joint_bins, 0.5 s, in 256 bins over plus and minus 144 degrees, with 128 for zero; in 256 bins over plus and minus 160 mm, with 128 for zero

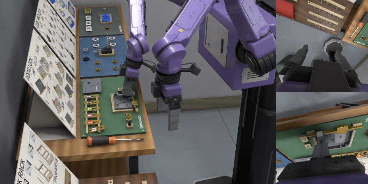R joints 118 35 46 122 -82 -66 113, 447 -136 31, 25 -4 -97, 16 99 0, 5. L joints 158 -15 -34 106 49 -77 -19, 446 381 243, 0 0 -100, 0 -100 0, 94. Torso joints 748. Base. Camera 818 1435 993, -22 -83 -51, -96 27 -1

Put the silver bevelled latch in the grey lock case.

127 127 127 127 126 129 128 0 128 128 128 128 128 128 128 255 128 128 128 128
